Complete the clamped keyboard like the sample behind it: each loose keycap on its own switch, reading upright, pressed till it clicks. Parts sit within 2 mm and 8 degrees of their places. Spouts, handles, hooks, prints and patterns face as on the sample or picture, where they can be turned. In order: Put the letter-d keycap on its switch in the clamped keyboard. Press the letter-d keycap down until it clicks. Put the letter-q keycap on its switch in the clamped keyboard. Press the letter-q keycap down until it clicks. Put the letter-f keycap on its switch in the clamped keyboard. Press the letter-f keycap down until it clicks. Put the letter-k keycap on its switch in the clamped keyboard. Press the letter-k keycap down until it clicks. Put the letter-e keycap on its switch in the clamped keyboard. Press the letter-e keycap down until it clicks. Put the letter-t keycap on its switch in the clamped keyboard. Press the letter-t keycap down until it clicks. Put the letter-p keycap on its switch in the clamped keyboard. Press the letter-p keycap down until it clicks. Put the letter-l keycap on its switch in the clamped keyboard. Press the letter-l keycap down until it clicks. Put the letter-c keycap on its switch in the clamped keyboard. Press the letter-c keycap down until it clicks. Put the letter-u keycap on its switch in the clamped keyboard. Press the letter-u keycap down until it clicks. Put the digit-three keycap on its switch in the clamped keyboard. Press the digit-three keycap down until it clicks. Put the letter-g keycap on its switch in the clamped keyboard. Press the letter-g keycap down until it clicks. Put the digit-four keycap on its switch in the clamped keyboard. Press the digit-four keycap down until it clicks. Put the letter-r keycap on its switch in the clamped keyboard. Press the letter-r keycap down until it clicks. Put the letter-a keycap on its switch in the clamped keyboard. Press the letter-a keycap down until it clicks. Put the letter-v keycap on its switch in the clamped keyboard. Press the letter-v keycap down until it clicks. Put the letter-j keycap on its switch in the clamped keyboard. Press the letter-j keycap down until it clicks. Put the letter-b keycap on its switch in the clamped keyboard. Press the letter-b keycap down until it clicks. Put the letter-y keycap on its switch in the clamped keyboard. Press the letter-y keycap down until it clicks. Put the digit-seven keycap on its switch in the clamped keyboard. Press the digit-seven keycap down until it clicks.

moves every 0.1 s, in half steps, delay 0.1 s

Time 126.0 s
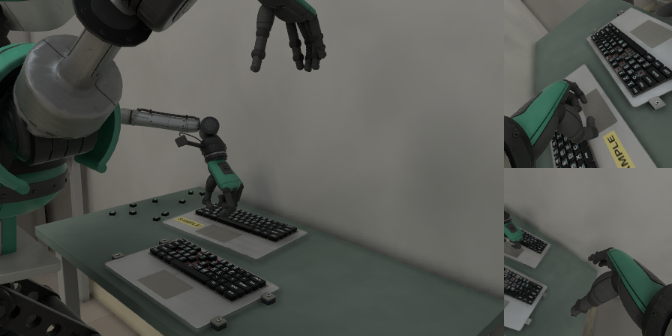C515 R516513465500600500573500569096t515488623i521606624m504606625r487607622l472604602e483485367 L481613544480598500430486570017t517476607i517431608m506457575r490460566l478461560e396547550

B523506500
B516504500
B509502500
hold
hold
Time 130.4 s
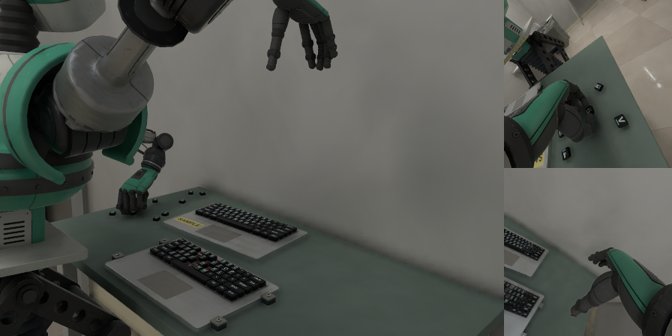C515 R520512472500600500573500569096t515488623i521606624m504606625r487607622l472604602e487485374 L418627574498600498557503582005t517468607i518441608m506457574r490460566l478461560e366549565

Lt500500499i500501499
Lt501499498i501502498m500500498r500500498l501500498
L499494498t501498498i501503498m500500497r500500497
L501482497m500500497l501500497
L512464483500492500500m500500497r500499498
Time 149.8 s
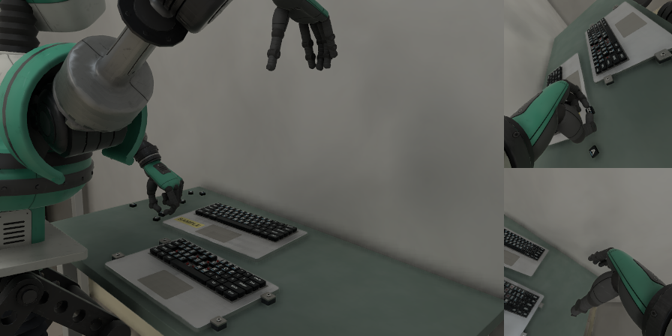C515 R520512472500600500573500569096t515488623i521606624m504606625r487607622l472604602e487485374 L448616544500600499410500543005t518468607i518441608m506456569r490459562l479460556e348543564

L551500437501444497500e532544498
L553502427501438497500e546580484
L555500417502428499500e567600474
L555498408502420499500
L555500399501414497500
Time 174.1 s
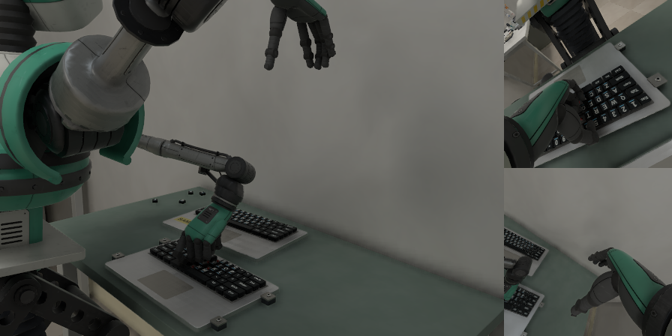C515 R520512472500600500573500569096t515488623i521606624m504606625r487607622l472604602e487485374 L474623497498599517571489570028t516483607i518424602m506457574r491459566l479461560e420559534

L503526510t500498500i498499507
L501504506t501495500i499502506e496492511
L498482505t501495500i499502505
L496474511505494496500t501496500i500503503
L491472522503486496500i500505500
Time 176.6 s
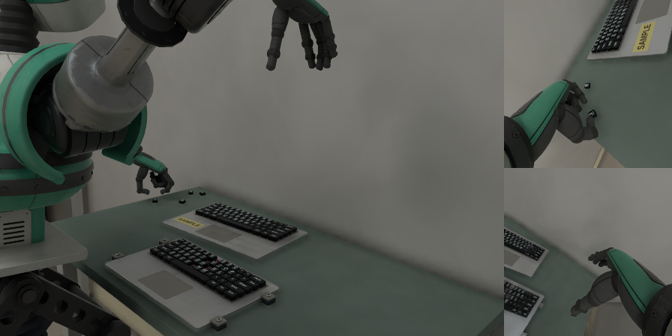C515 R520512472500600500573500569096t515488623i521606624m504606625r487607622l472604602e487485374 L428623602501600500402501481018t517476607i517430608m506457574r491460566l479461560e337546559

L501516502
hold
hold
hold
L502504499500502500500t501495500i501505500
L504508498
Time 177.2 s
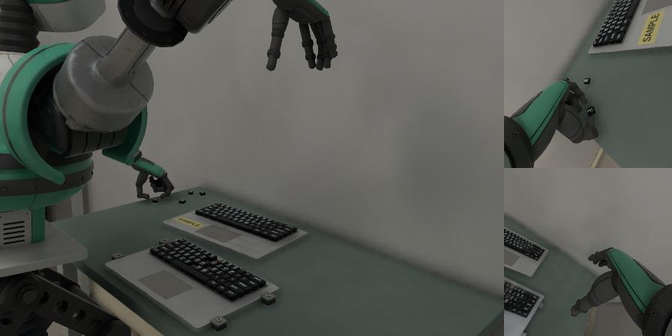C515 R520512472500600500573500569096t515488623i521606624m504606625r487607622l472604602e487485374 L428625603501600500402502480018t517476607i517431608m506457574r491460566l479461560e337547559

L504508498500502500500i500505500
Lt500498500i500505500
L500500500i500505500
L500500500t500498500i501505500
Lt500497500i501505500
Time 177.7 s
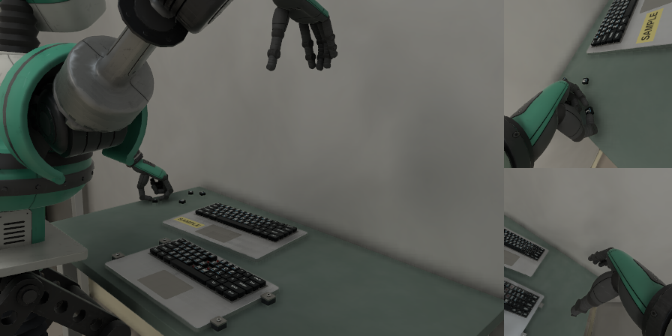C515 R520512472500600500573500569096t515488623i521606624m504606625r487607622l472604602e487485374 L428627603502600500402502482008t518470607i518439608m506457574r491460566l479461560e338548559

Lt500496500i501505500
Lt500496500i500505500
Lt500499498i500502498m500500499r499500499l500500499
L500500500t500499498m500500497r499500497l500500498
L501488497
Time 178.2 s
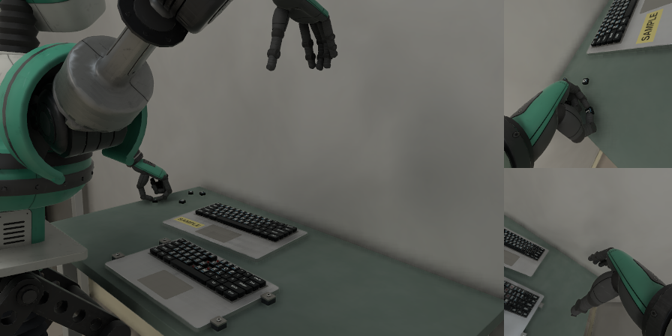C515 R520512472500600500573500569096t515488623i521606624m504606625r487607622l472604602e487485374 L429627603502600500402502482005t517469607i518442608m506457574r490460566l479461559e338548559

L505472491500502500500m500500497r500500497l500500498
L514456469500508500500
L526450440500514500500
L538462414500522500500e496484502
L546480395498526501500
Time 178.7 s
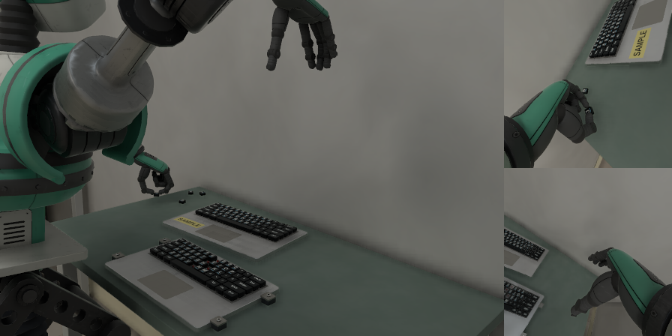C515 R520512472500600500573500569096t515488623i521606624m504606625r487607622l472604602e487485374 L433617594502600501401502489005t517469606i518442608m507457570r490460562l479461557e336544559

L551492386498528501500
L552498383498528501500
L552500383500528500500
L552500383500528500500m500500499r500499499l500499499
L550500384500528500500e545524509
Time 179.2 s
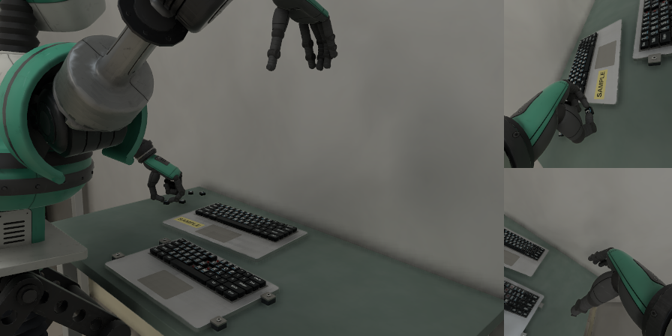C515 R520512472500600500573500569096t515488623i521606624m504606625r487607622l472604602e487485374 L446616563501600500401501515005t517469606i518442608m507457570r490460562l479461557e342549560

L551500386500530500500e554524509
L553500385499530498500
L553498385497528499500
L551498386498528501500
L551498386500528500500
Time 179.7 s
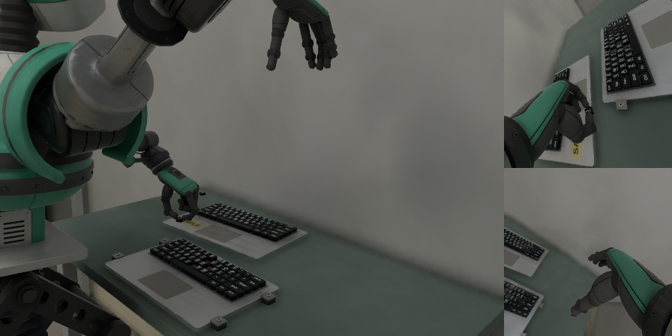C515 R520512472500600500573500569096t515488623i521606624m504606625r487607622l472604602e487485374 L460616532501600499409501541005t517469606i518442608m507457569r490459562l478460556e360557561

L550500384500528500500
L551500386500528500500e592526484
L552500388499526498500e594520478
L548502394499526498500
L539510407500522500500
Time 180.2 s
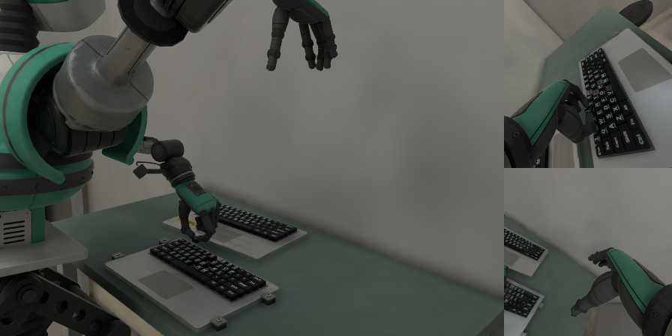C515 R520512472500600500573500569096t515488623i521606624m504606625r487607622l472604602e487485374 L474616501501600499422501563005t517469606i518442608m507457569r490459562l478460556e384564556

L529516428500518500500
L518518455499510498500
L509516478499504498500
L503510492
hold
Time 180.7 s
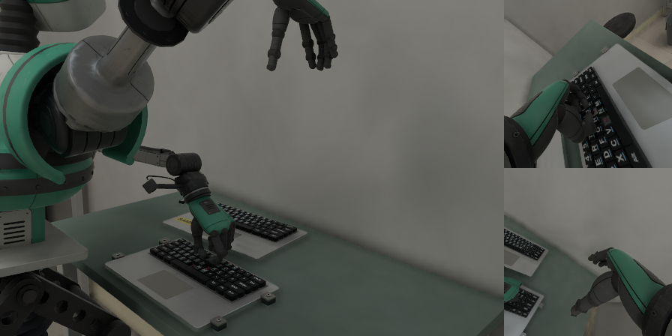C515 R520512472500600500573500569096t515488623i521606624m504606625r487607622l472604602e487485374 L480620487501600499430501572005t517469606i518442608m507457569r490459562l478460556e394567550

hold
hold
L500504500
L499508498500498500500
L497510499
L497510499
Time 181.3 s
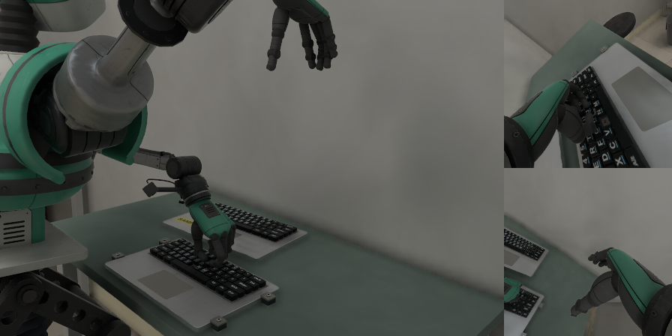C515 R520512472500600500573500569096t515488623i521606624m504606625r487607622l472604602e487485374 L480621487501600499430501571005t517469606i518442608m507457569r490459562l478460556e393568550

L500508500
hold
hold
Li500501500
L500504500t500500501i500501500
Lt500501500i500499500
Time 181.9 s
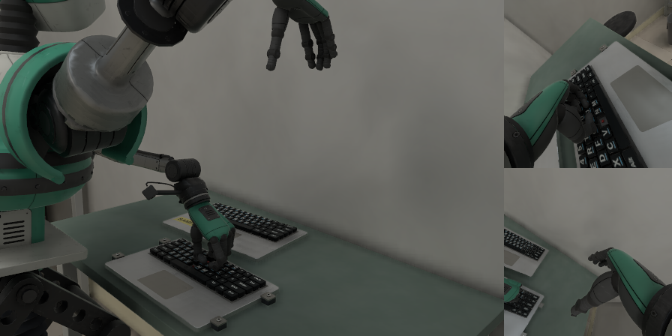C515 R520512472500600500573500569096t515488623i521606624m504606625r487607622l472604602e487485374 L480623486501600499429502571005t518469606i518441607m507457569r490459562l478460556e393568550

Lt500502500i500498500
L500498500t500503500i500497500
L498492501t499504501i499496501
L490488512501500506500t499509501i498489500m500500502r500500502l500500501
L482488522501498511500t498511501i498485500m500500503l500501502
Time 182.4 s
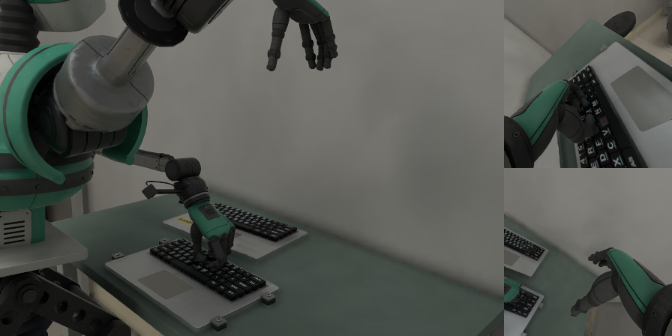C515 R521512472500600500573500569096t515488623i521606624m504606625r487607622l472604602e487485374 L479621487499600499429500571013t517474607i518436608m507457570r490459562l478460556e393568551

L477492527500498513500t498510501i498487500m500500504r500501503l500501503
L477498525500500513500t499506500r500500502
L486498516500500509500r500500502
Li500499500l501500501
hold
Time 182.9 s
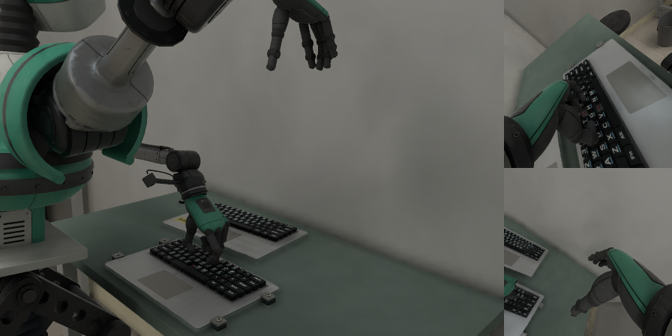C515 R520512472500600500573500569096t515488623i521606624m504606625r487607622l472604602e487485374 L475620492491600499429494570029t516484607i516423608m507457574r490459566l479461559e391566553

hold
L498506501501500511500
L495512503502498521500
L495526503502498517500
L495538504
L494538505
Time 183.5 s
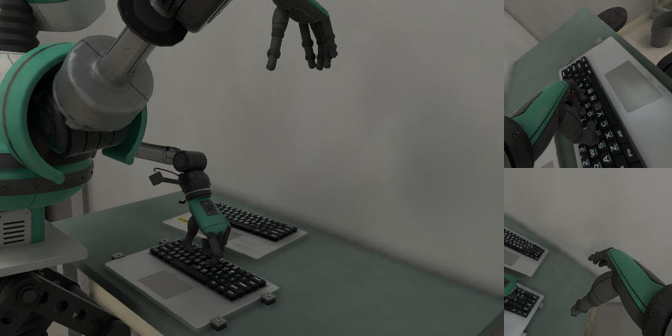C515 R520512472500600500573500569096t515488623i521606624m504606625r487607622l472604602e487485374 L474622492482598499429487570028t516484607i517425605m507457574r490459566l479461560e394566551

Li498497505
Li498496506
Li498495507
L492526506t501498500i499499506
L493506504t501495500i499502505
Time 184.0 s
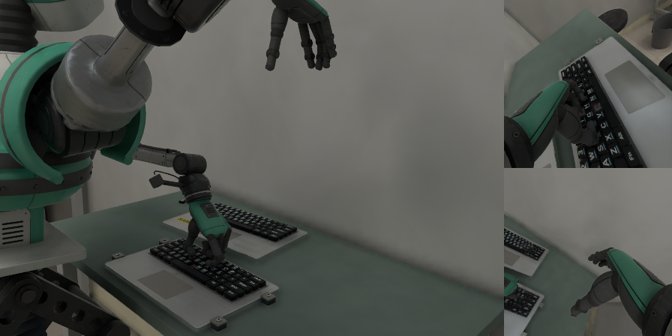C515 R520512472500600500573500569096t515488623i521606624m504606625r487607622l472604602e487485374 L474623492483599498429489570028t516484607i517426604m507457574r490459566l479461560e394566551

L495484504t501494500i500502504e510484506
L495476509i500503502
L494472521503498501500i500504500
L486476549501494497500t500499500i500503500
L481480579500492496500t500499500
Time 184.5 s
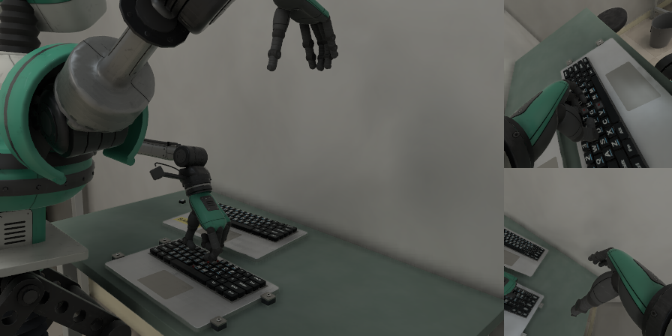C515 R521512472500600500573500569096t515488623i521606624m504606625r487607622l472604602e487485374 L474618495481598500429486569020t517478607i517428608m507457574r490459566l479461560e393563553

L477488603500490496500t500501499
L475496617500490496500t500499499i500502499m500500499r500500499l500500499
L470500621499488494500t500500499i500501500m500500501r500501500l500501500
L470498621501488493500t500499500i500502500m500500499r500500499l500500499e434478519
L472500621502488495500i500499500m500500501r500500501l500500501e443476515
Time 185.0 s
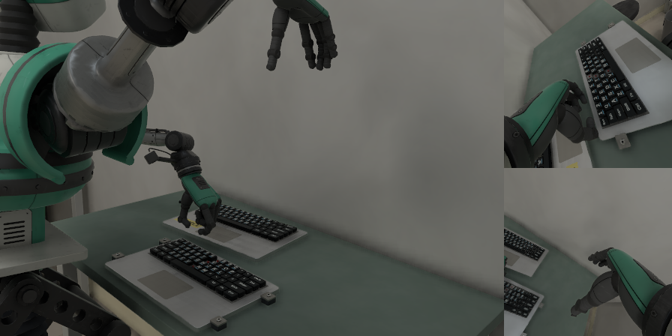C515 R520512472500600500573500569096t515488623i521606624m504606625r487607622l472604602e487485374 L467616522486599498422491562018t517477606i517431607m507457573r490460565l479461559e376559560

L472500621502488495500
L473500622501488493500
L471500621501488493500
L470500621502488495500
L472500621502488495500
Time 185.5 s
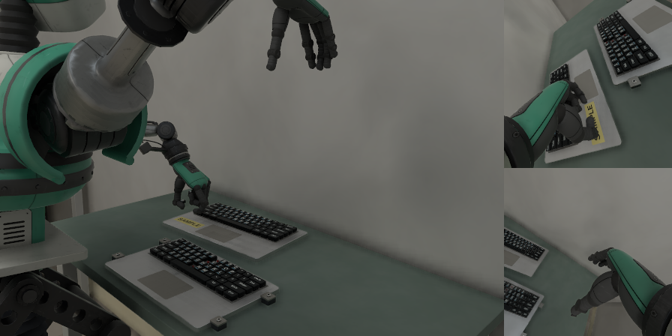C515 R520512472500600500573500569096t515488623i521606624m504606625r487607622l472604602e487485374 L459616558493600497414496552018t517476606i517430607m507457574r490460566l479461560e361555563

L472500621502488495500
L471502619502488495500e499492503
L472506616504488494500e508494503
L476514610504490494500e518502500
L481528588502492495500
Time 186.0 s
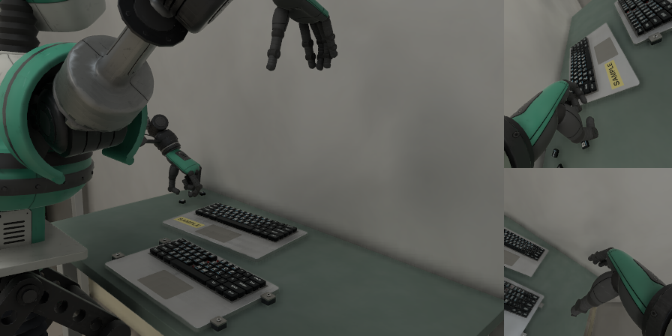C515 R520512472500600500573500569096t515488623i521606624m504606625r487607622l472604602e487485374 L452617590499600498409500542018t517476606i517430607m507457574r490460566l479461560e362554563

L486538563501494497500
L493536535502496499500
L495526513
L499514503
hold
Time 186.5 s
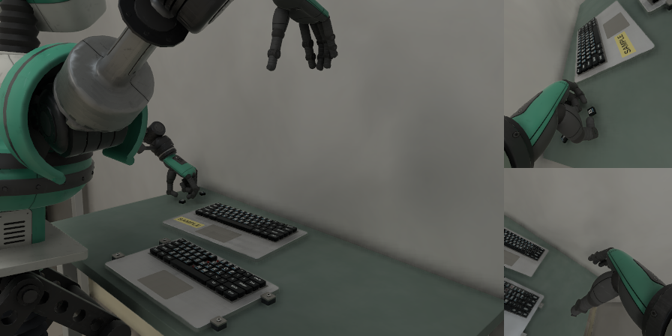C515 R520512472500600500573500569096t515488623i521606624m504606625r487607622l472604602e487485374 L449625602501600499408501538018t517476606i517430607m507457574r490460566l479461560e367557562

hold
hold
L501504497t501495500i501505500
L503508496
L503508496
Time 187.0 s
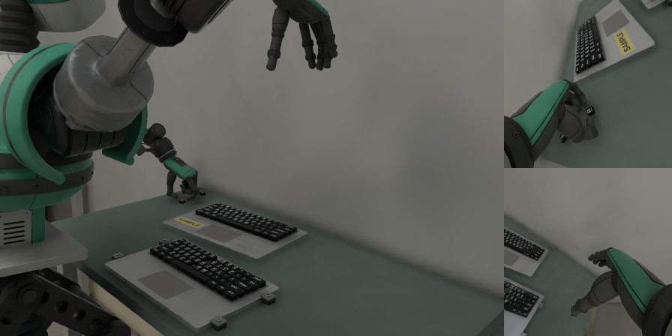C515 R520512472500600500573500569096t515488623i521606624m504606625r487607622l472604602e487485374 L449626602501600499408501538013t517473606i518434607m507457574r490460566l479461560e368557562

L502504499i500505500
Lt500499500
Lt500498500i500505500
Lt500497500i501505500
Lt500496500i500505500
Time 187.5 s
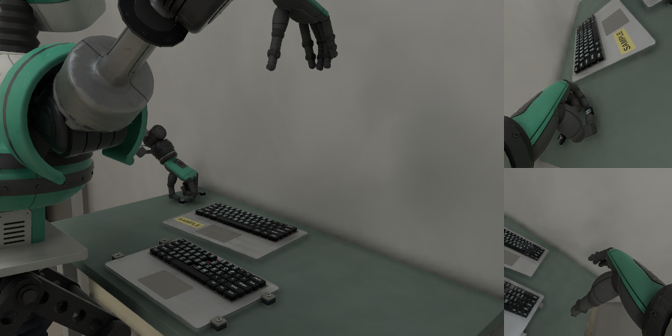C515 R520512472500600500573500569096t515488623i521606624m504606625r487607622l472604602e487485374 L450627602501600499408501538006t517469606i518440608m507457574r490460566l479461560e368558562

Lt500496500i500505500
Lt500500499i500501499
Lt500499498i500502498m500500498r500500498l500500498
Lm500500497r500500497
L500502500t500497499i500503499m500500497l501500497
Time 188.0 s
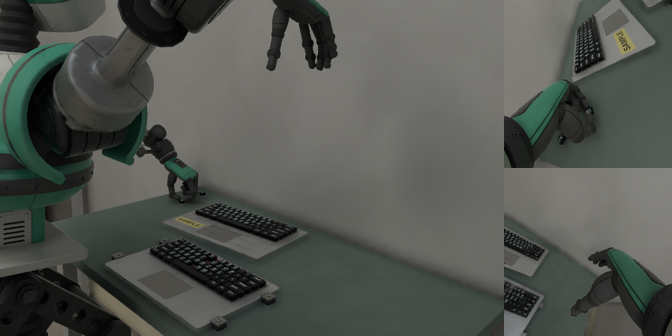C515 R520512472500600500573500569096t515488623i521606624m504606625r487607622l472604602e487485374 L450627602501600499408501538005t517469606i518442608m507457573r490460565l478461558e368558562

Lm500500497r500500497
hold
hold
hold
L500490496t500499499r500499499l500499499
L501474488500502500500
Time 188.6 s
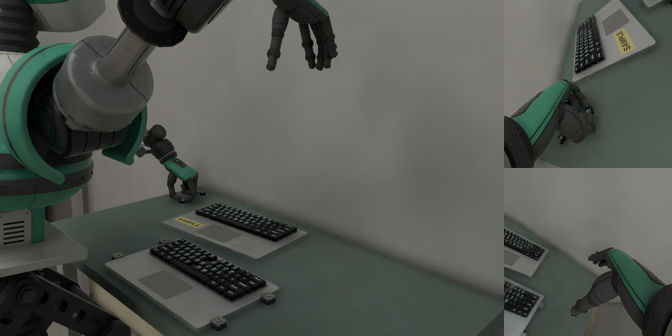C515 R520512472500600500573500569096t515488623i521606624m504606625r487607622l472604602e487485374 L450627602501600499408501538004t517468607i518441608m507457570r490460562l479461556e368557562

L507456465500504500500
L513448436500508500500
L518460404500510500500e457482503
L521480385500512500500e464488500
L523492375497512499500e479498497
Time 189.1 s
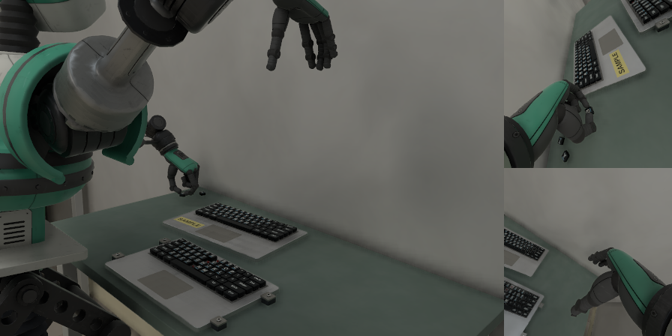C515 R520512472500600500573500569096t515488623i521606624m504606625r487607622l472604602e487485374 L453617585501600500410501544004t517468607i518441608m507457570r490459561l479460556e358553563

L524498372497512499500e489504496
L525500374500514500500e499506498
L525500374500514500500e511510499
L525500374497514499500e517512498
L525500374497512499500
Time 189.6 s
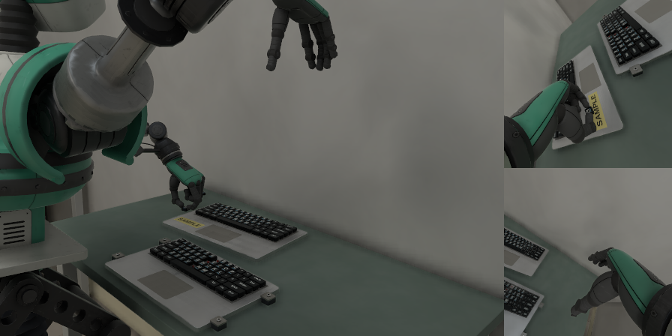C515 R520512472500600500573500569096t515488623i521606624m504606625r487607622l472604602e487485374 L460616551501600499416501555004t517468607i518441608m507457570r490459561l479460556e359555562

L525500374500512500500
L525498374500514500500
L525498374500514500500
L525500374500512500500
L524502377499512498500
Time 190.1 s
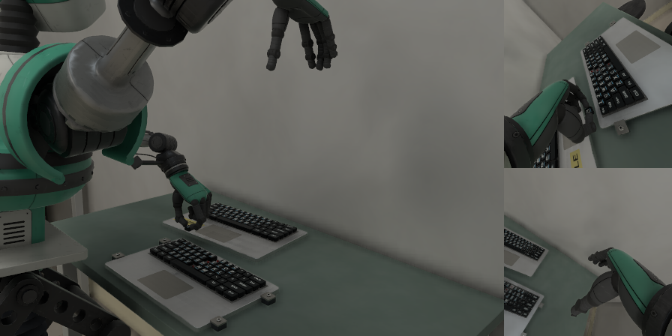C515 R520512472500600500573500569096t515488623i521606624m504606625r487607622l472604602e487485374 L466616517501600499424501564004t517468607i518441608m507457570r490459561l479460556e371562560

L522504382499512498500e564522480
L518510400500510500500
L514514424500508500500
L509518451
L506516475499502498500
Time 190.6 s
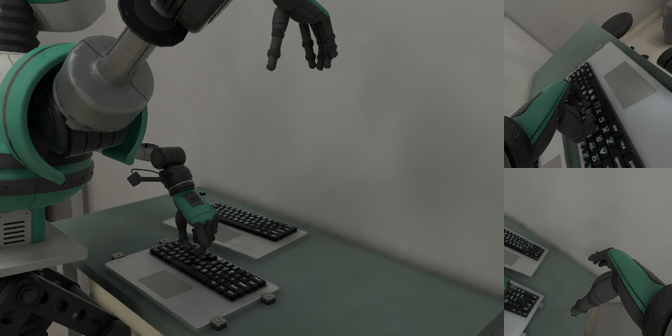C515 R521512472500600500573500569096t515488623i521606624m504606625r487607622l472604602e487485374 L471619491501600499430501571004t517468607i518441608m507457570r490459561l479460556e385567554

L500510491
hold
hold
hold
hold
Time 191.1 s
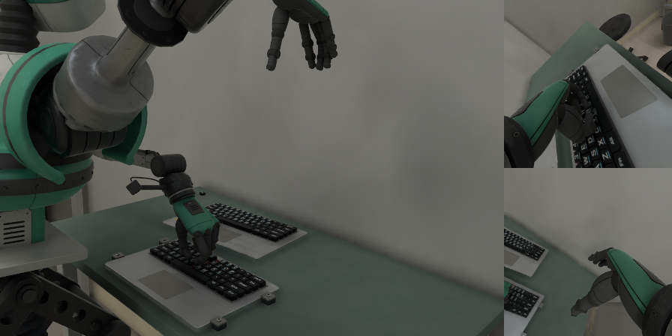C515 R520512472500600500573500569096t515488623i521606624m504606625r487607622l472604602e487485374 L472620489501600499430502571004t517468607i518441608m507457570r490459561l479460556e385568553

hold
L500498500
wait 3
L500502500499500503500
L502506499497500504500
L502510499
L499510498
L497506499
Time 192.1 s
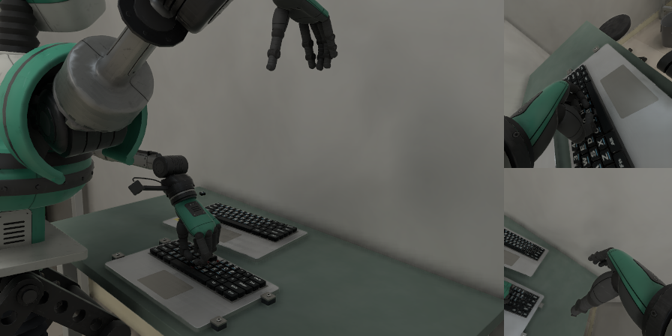C515 R520512472500600500573500569096t515488623i521606624m504606625r487607622l472604602e487485374 L472622489500600498430502571004t518468607i518441608m507457570r490459561l479460556e385569553

hold
L500502500
hold
hold
L500502500t500499500i500501500
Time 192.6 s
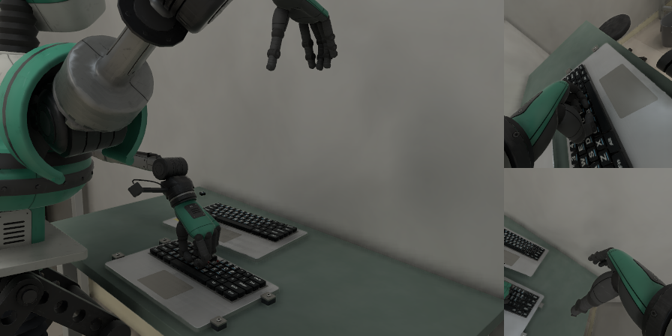C515 R520512472500600500573500569096t515488623i521606624m504606625r487607622l472604602e487485374 L472622488500600498430502571004t518468607i518441608m507457570r490459561l479460556e385569553

L500504500t500501500i500499500
Lt500502500i500498500
Lt500503500i500497500
L500496500t500504501i499496501
L496490502t500507501i499491500m500500501r500500501l500500501
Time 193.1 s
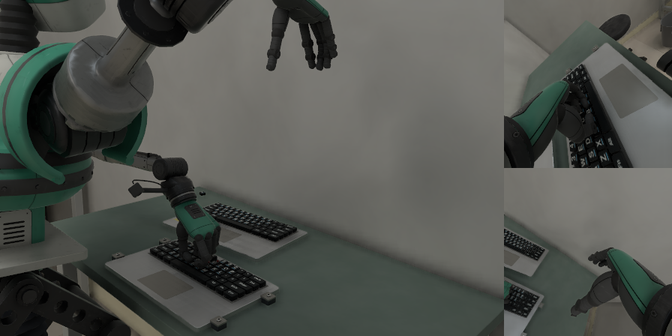C515 R520512472500600500573500569096t515488623i521606624m504606625r487607622l472604602e487485374 L472622488500600498430502571008t518470607i518439608m507457570r490459561l479460556e385569553

L490488512500500504500t498511500i498487500m500500503r500500502l500500502
L481490520501500511500t497512502i498486500r500501503
L477492527502500513500t498508500i499490500m500500503r500501503l500500502
L478496524503500512500r500500502
L487498515r500500502
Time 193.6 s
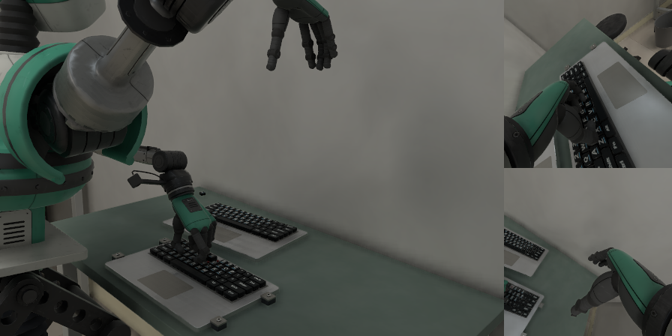C515 R520512472500600500573500569096t515488623i521606624m504606625r487607622l472604602e487485374 L467620493492600499430495571029t515483607i516423608m507457573r490460565l478460558e383566555

Lt501500499l500501501
hold
hold
L500500500
L498500501499500503500
L496506502500498513500
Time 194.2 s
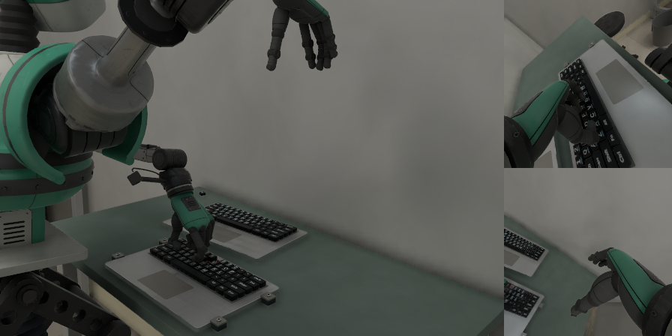C515 R520512472500600500573500569096t515488623i521606624m504606625r487607622l472604602e487485374 L466620494490600499430494571029t516483607i516422608m507457574r490460566l478461559e383566555

L495512503502498521500
L495526504501500515500
L495538504
L494536505
L490532507
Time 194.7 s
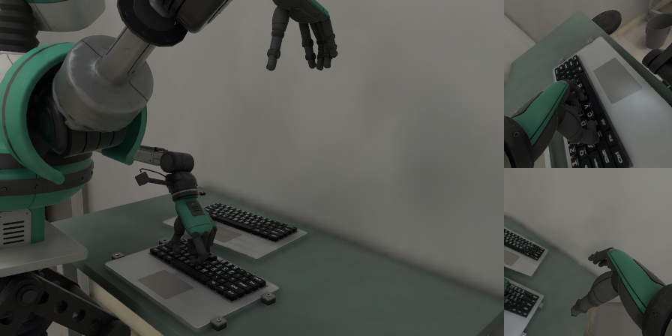C515 R520512472500600500573500569096t515488623i521606624m504606625r487607622l472604602e487485374 L466623494483598498431489571028t516483607i517425603m507457574r490460566l478461559e386567554

Li498497506
L490530507505500506500i498497507
Lt499501500
L490526507t500497500i499499506
L492506506t500495500i499502505
L495482504i500502504
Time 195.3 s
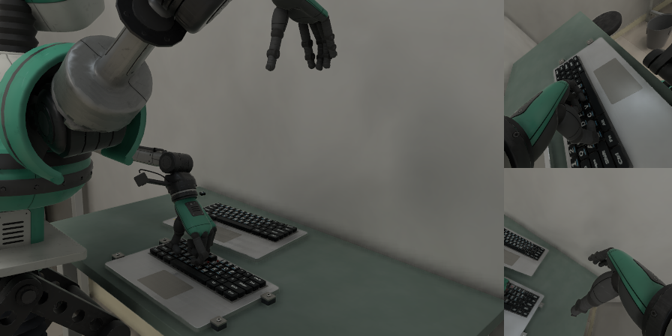C515 R520512472500600500573500569096t515488623i521606624m504606625r487607622l472604602e487485374 L466623494483599498430490571027t516482607i517424605m507457574r490460566l478461559e386566554

L496474511504494505500t501496500i500504502
L498472523503486501500i501505500
L492478553502472499500
L490480583501456497500e437476526
L487488609500440496500t500501500e419474526
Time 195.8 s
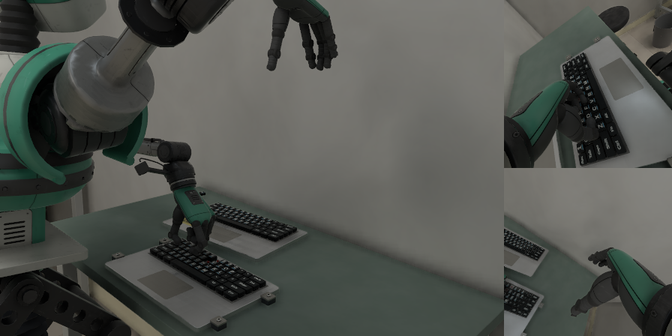C515 R520512472500600500573500569096t515488623i521606624m504606625r487607622l472604602e487485374 L465617503482598497420487559019t517477607i517430608m507457574r490460566l478461559e378562558

L485496623502432495500t500500499i500502499m500500499r500500499l501500499
L485500628502430495500t499500500i499500500m499500501r499500500l501500500
L485500628505430496500t500499500i500502500m499500500
L485500628505428496500i500499500m500500501l500500501
L487500627505428496500
